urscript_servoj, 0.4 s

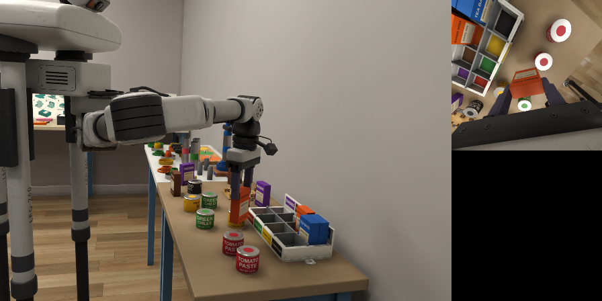R joints 63 102 -82 124 -75 90 -91, 628 7 150, -1 0 -100, -45 -89 0, 59. Torso joints 608. Base. Camera 621 -958 452, -4 98 -20, 100 6 6
servoj([1.0935, 1.7780, -1.4362, 2.1684, -1.3165, 1.5667, -1.5840])
rq_move(118)
set_torso([0.608])
set_base([0.000, 0.000, 0.0000])

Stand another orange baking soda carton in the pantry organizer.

servoj([0.9613, 1.7505, -1.4566, 1.9829, -1.3505, 1.6035, -1.9460])
rq_move(120)
